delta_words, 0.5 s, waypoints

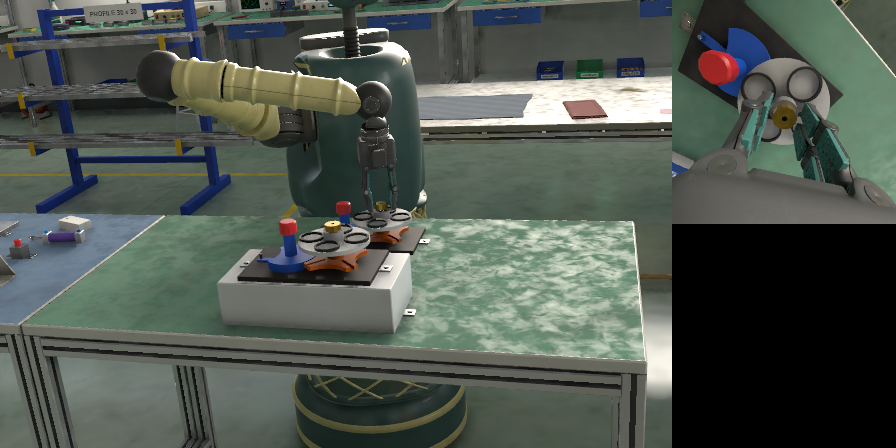R 45 619 1831, 1 100 0, 100 -1 9, 39. Base. Camera 721, -3 34 94, 100 9 0

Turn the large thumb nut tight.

R away 2 cw 5 close 39 B500500500
